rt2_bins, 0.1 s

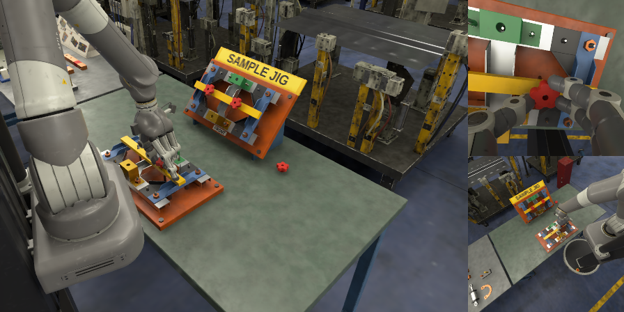R 294 292 116, 6 -13 -99, 43 -89 14, 27, tips 0 -27 175, 30 11 178, 0 23 178, -30 97 176. Base. Camera 105 -615 812, 35 72 -60, 90 -43 1

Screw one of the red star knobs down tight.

0 128 129 128 129 128 85 235 128 128 128 128 128 128 128 128 128 128 128 128 128 128 128
